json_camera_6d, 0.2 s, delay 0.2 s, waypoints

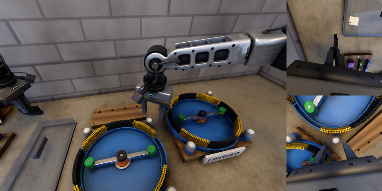R 35 67 454, 0 78 63, -93 -24 29, 53. L -478 54 500, 0 78 63, -4 63 -78, 8. Base. Camera 446, 0 -78 -63
{"right": {"position": [0.035, 0.067, 0.454], "rotation": [-0.377, 0.580, -0.722, -0.926, -0.238, 0.292], "gripper": 0.053}, "left": {"position": [-0.478, 0.054, 0.500], "rotation": [0.999, 0.024, -0.033, -0.041, 0.625, -0.779], "gripper": 0.008}, "base": [0.000, 0.000, 0.000]}

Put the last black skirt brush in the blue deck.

{"right": {"position": [0.138, 0.035, 0.482], "rotation": [-0.380, 0.581, -0.720, -0.925, -0.241, 0.294], "gripper": 0.070}, "left": {"position": [-0.376, 0.033, 0.445], "rotation": [0.955, -0.184, 0.234, 0.298, 0.595, -0.747], "gripper": 0.000}, "base": [0.000, 0.000, 0.000]}
